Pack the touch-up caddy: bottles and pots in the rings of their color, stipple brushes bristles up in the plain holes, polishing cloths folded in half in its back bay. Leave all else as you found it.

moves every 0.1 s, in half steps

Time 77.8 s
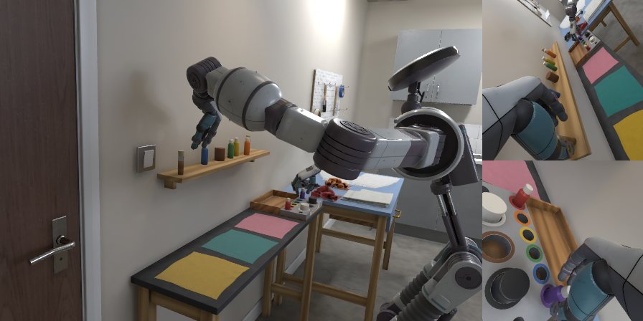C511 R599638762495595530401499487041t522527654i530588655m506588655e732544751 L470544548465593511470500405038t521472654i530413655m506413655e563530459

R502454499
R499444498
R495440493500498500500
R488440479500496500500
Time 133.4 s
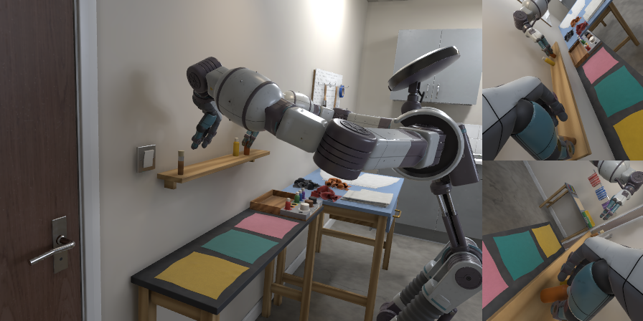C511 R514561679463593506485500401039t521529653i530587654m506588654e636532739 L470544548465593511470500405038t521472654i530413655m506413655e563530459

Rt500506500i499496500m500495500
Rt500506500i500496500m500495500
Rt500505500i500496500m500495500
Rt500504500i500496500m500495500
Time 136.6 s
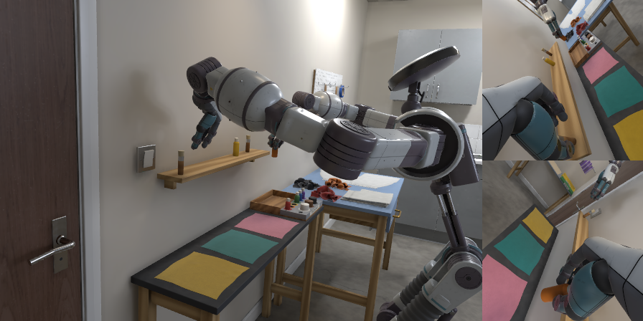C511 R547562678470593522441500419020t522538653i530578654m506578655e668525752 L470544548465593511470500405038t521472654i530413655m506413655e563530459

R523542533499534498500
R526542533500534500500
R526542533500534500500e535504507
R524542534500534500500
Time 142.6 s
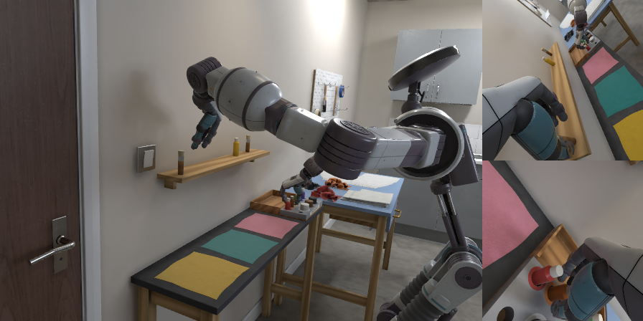C511 R576641718515593534409499542036t522530653i530586655m506586655e683556754 L470544548465593511470500405038t521472654i530413655m506413655e563530459

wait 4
R500496500
R500488500
R500476500
R500462500
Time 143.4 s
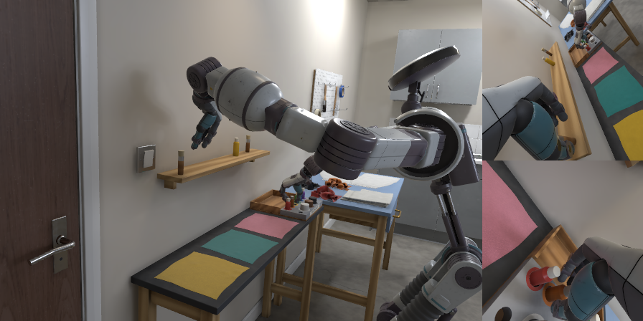C511 R576638718515593534409499542036t522530653i530586655m506586655e683555754 L470544548465593511470500405038t521472654i530413655m506413655e563530459

R499450498e503474505
R499442498e503470505
R495438493500496500500e503472505
R492438486499490498500e500474503
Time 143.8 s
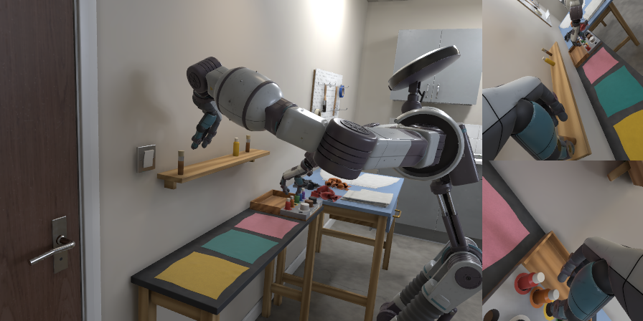C511 R576627718514593534409499541036t522530653i530586655m506586655e684550755 L470544548465593511470500405038t521472654i530413655m506413655e563530459

R485436476499484498500e497474502
R481436467499480498500e491474501
R478438459499476498500e486474500
R474434453497472500500e486474500
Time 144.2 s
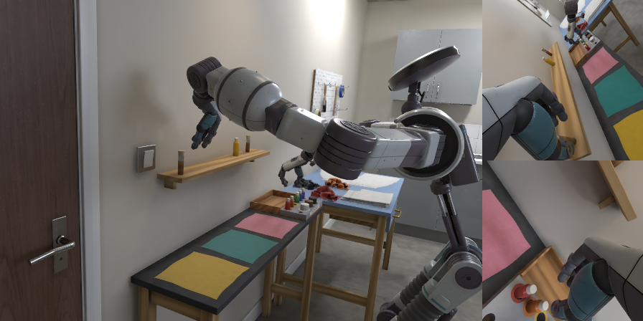C511 R572614711510593535404500528036t522530653i530586655m506586655e683545755 L470544548465593511470500405038t521472654i530413655m506413655e563530459

R467426447498468501500e482470498
R468426444497466500500e479468498
R468426444499466498500e473466497
R469426446497466500500e475466496
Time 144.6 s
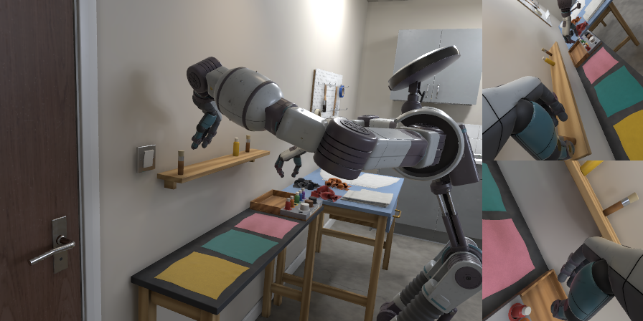C511 R565599700502593536400501504036t522530653i530586655m506587655e678538755 L470544548465593511470500405038t521472654i530413655m506413655e563530459

R467426447497466500500
R467424447497466500500
R467424447497466500500
R468426444497466500500
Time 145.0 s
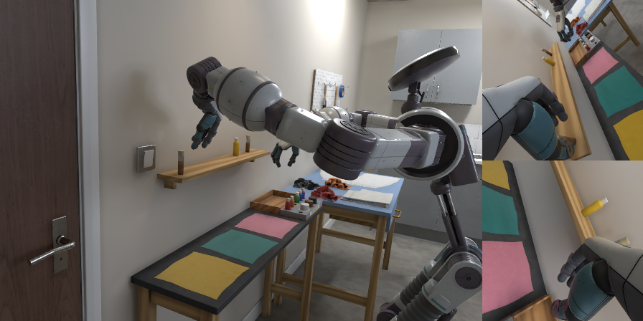C511 R558583689494594535402501480036t522530653i530586655m506587655e672531754 L470544548465593511470500405038t521472654i530413655m506413655e563530459

R468426444497466500500e465462488
R466424446497466500500e465460488
R467424447497466500500e462464485
R469426446497466500500e462468485
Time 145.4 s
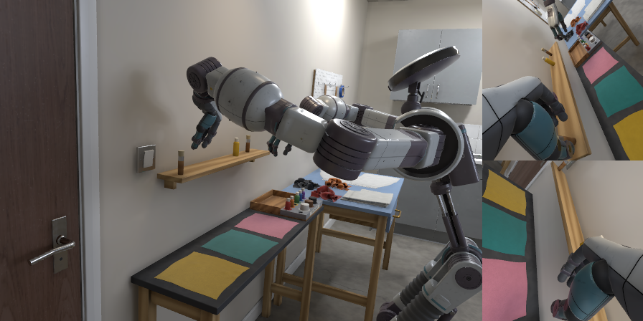C511 R551568677486594531410502456036t522530653i530586655m506587655e664524751 L470544548465593511470500405038t521472654i530413655m506413655e563530459

R466424448497466500500
R464430452497466500500
R456436455497468500500
R447446464497470500500
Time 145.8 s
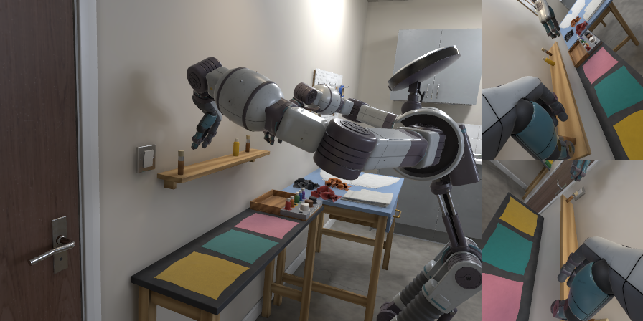C511 R543552667480595526423501436036t522530653i530586655m506587655e655518747 L470544548465593511470500405038t521472654i530413655m506413655e563530459

R439458473497472500500
R431470483497476500500
R428482492500480500500e446498472
R430494501500482500500e453502475
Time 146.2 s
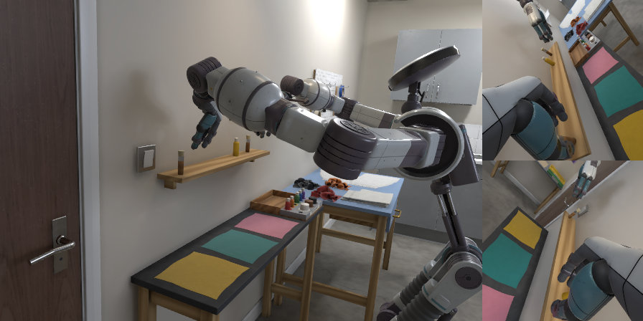C511 R529546663477595520436501423036t522530653i530586655m506587655e643518742 L470544548465593511470500405038t521472654i530413655m506413655e563530459

R433498506498486501500e455506475
R435504509498488501500e455512475
R437506511501490502500e458512476
R437508511501490502500e456510473
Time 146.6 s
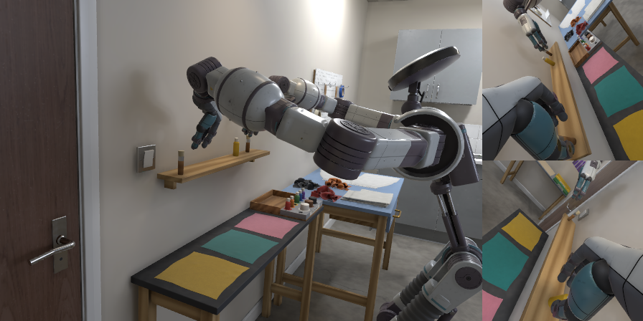C511 R515546664475595518444501417036t522530653i530586655m506587655e633519736 L470544548465593511470500405038t521472654i530413655m506413655e563530459

R441506510500490500500
R447504508498492501500
R457506506500494500500
R472504505501496502500
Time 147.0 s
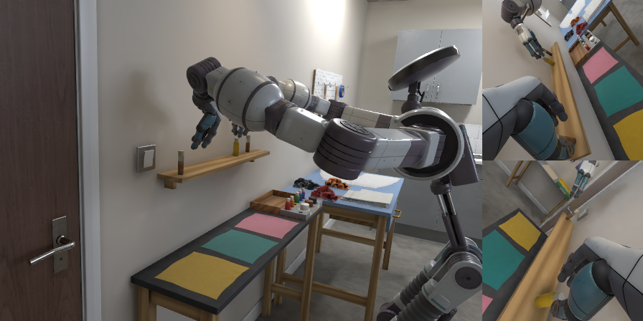C511 R504547666474595515449500414036t522530653i530586655m506587655e625522731 L470544548465593511470500405038t521472654i530413655m506413655e563530459

R485500503
R494500502
hold
R500500500500498500500
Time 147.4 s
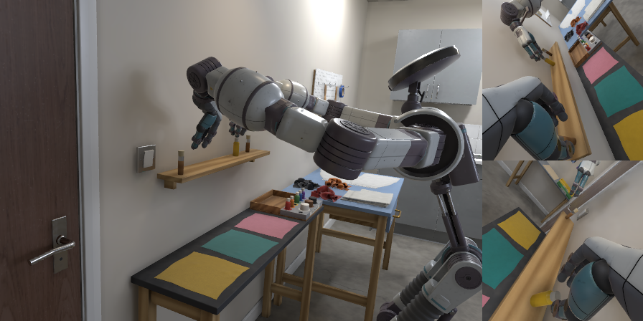C511 R502547666473595516450500413036t522530653i530586655m506587655e624522730 L470544548465593511470500405038t521472654i530413655m506413655e563530459

hold
R500500500500500500500
R500504500t500498500i500502500m500502500
R498512501
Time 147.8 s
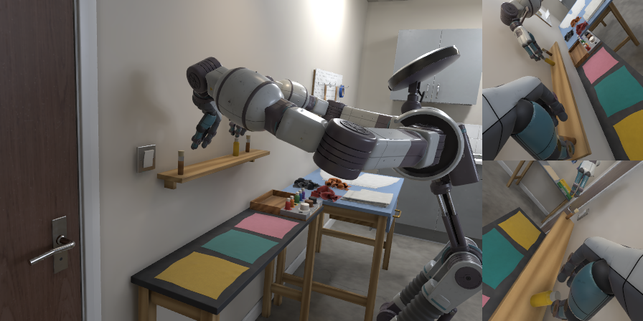C511 R502548666473595515450500413037t522530653i530586655m506587655e624522730 L470544548465593511470500405038t521472654i530413655m506413655e563530459

R498522501
R497528502
R497530502t500499500e502510503
R496530501e501508502
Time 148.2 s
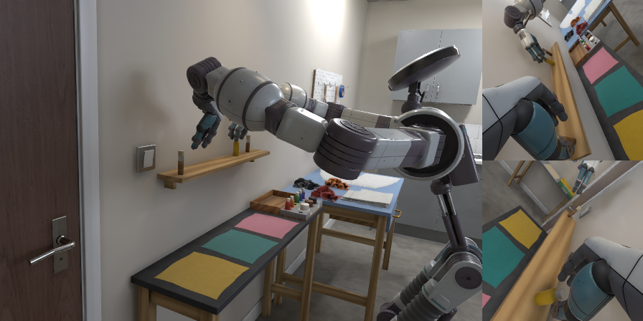C511 R502553667474595516450500413040t522528653i530588655m506588655e624525731 L470544548465593511470500405038t521472654i530413655m506413655e563530459

R496528501
R497528502
R498526501
R498522501
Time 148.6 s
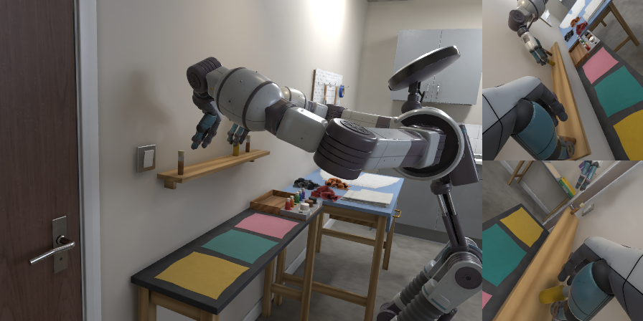C511 R501558667473595515450500413040t521528653i530588655m506588655e624528731 L470544548465593511470500405038t521472654i530413655m506413655e563530459

R498516501
hold
hold
hold
hold
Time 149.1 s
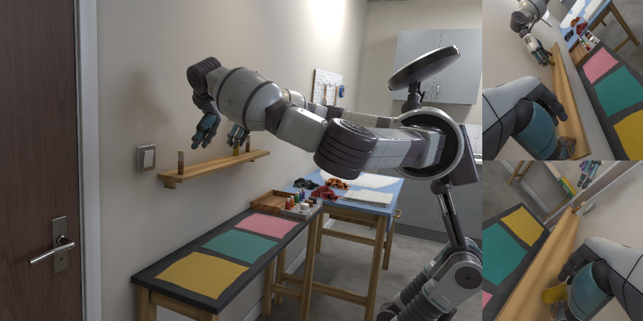C511 R501561667473595515450500413040t521528653i530588655m506588655e624529731 L470544548465593511470500405038t521472654i530413655m506413655e563530459

Rt500502500i500496500m500497500
Rt500505500i500493500m500494500
Rt500505500i500493500
Rt500505500i500493500m500494500
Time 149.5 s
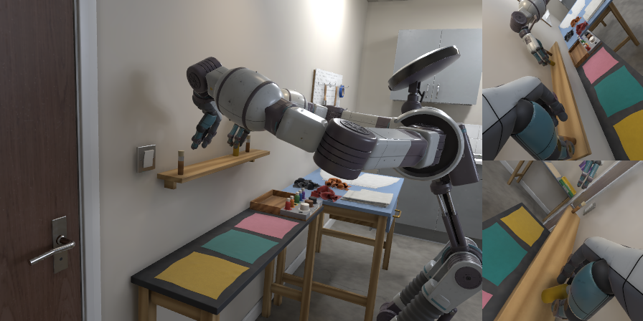C511 R501561667473595515450500413030t522532653i530581655m506583655e624529731 L470544548465593511470500405038t521472654i530413655m506413655e563530459

Rt500504500i500493500m500494500
Rt500504500i500493500m500494500
Rt500504500i500492499m500494499
Rt500499500i500498499m500494500
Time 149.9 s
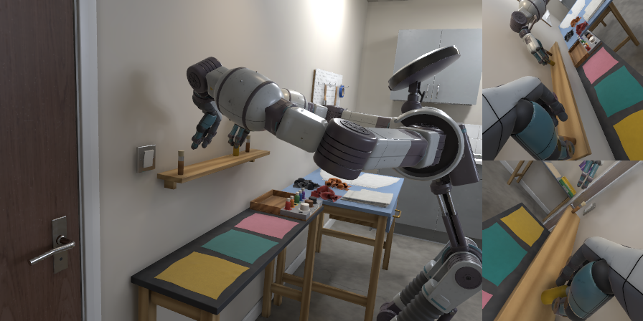C511 R501560667473595515450500413021t521534654i530575656m506576655e624529731 L470544548465593511470500405038t521472654i530413655m506413655e563530459

Rm500497500
Rt500507498i500494498m500499499
Rt501513497i500492498
Rm500499499
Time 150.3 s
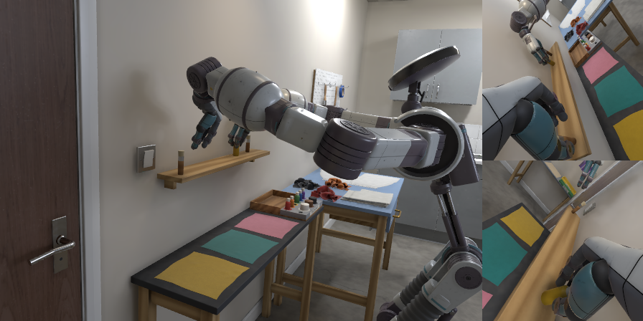C511 R501561667473595516450500413020t521535653i530574655m506576655e624529731 L470544548465593511470500405038t521472654i530413655m506413655e563530459

hold
Rm500497499
Ri500492498
hold
hold
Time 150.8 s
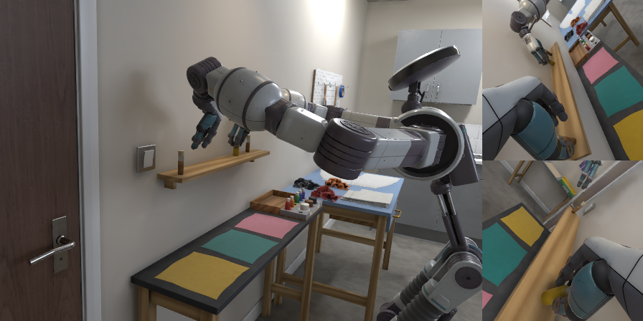C511 R501560667473595515450500413020t521535653i530574655m505576655e624529731 L470544548465593511470500405038t521472654i530413655m506413655e563530459

R502492499t501511498
R504484499
R509470496t502512497i499491497
R515466494m501496498
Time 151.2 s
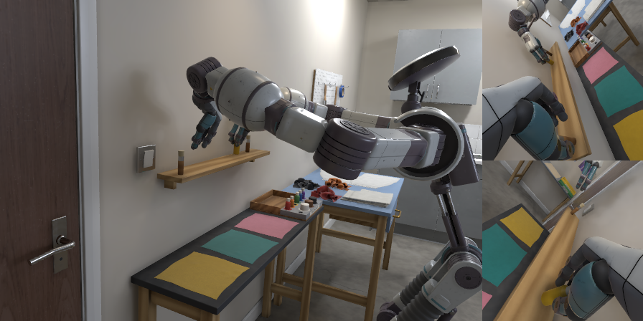C511 R501557667473595515450500413020t521535653i531574655m505576655e624527731 L470544548465593511470500405038t521472654i530413655m506413655e563530459

R529470492500502500500e518478512
R540482491500506500500e528480519
R553490489500508500500e539486527
R567498487499510498500t502514497i499490497e544492530
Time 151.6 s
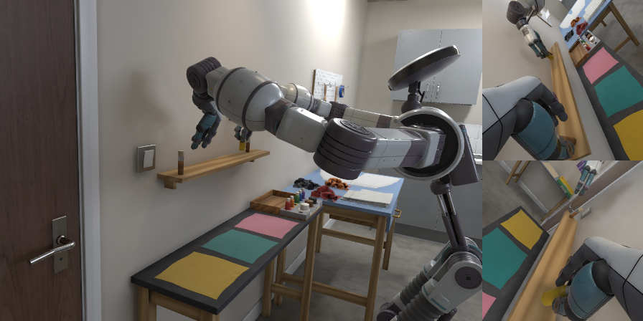C511 R509553665474595517447500415019t521535653i530574655m506575654e630524734 L470544548465593511470500405038t521472654i530413655m506413655e563530459

R581502486499512498500e554492535
R590502488500516500500t502513497e560490536
R595508496500520500500e569490539
R595524509499524498500e575496540
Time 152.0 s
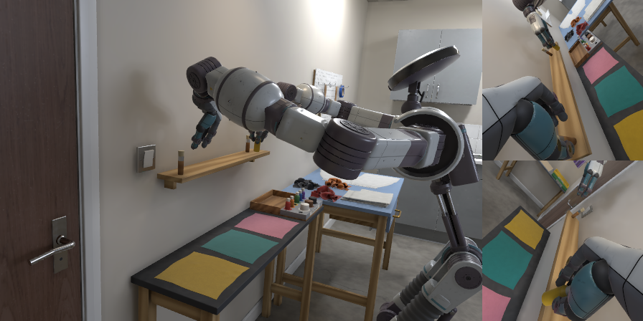C511 R527554663475595520438500422019t522535653i530574655m506575654e642522742 L470544548465593511470500405038t521472654i530413655m506413655e563530459

R583532527497528500500
R570540543499532498500
R557552555499534498500
R546552561499534498500
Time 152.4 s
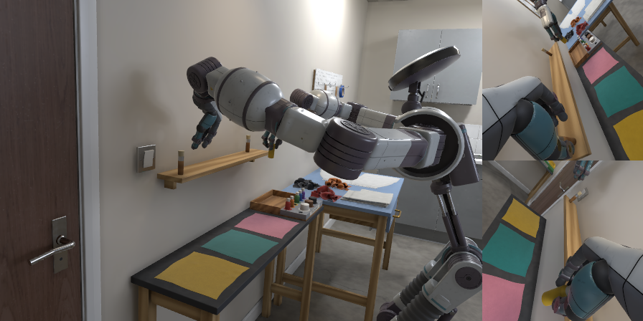C511 R543562670480595524422499437019t522535653i530574655m506575654e658524749 L470544548465593511470500405038t521472654i530413655m506413655e563530459

R542554563500534500500e562518522
R541554564500534500500e560516519
R541554564500534500500
R541554564500534500500
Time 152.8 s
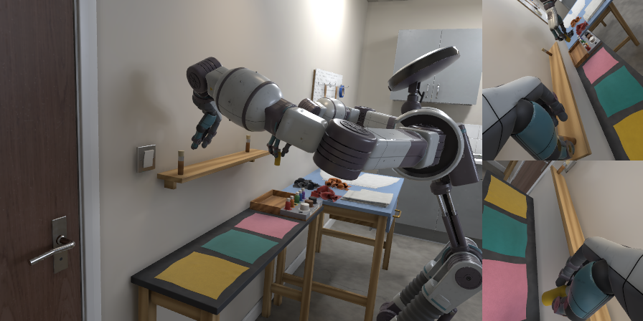C511 R551573684486595527409499458019t522535653i530574655m506575654e671528753 L470544548465593511470500405038t521472654i530413655m506413655e563530459

R541554564500534500500
R539552565500534500500
R539554565502534499500e550518508
R541554564502534499500e549516507
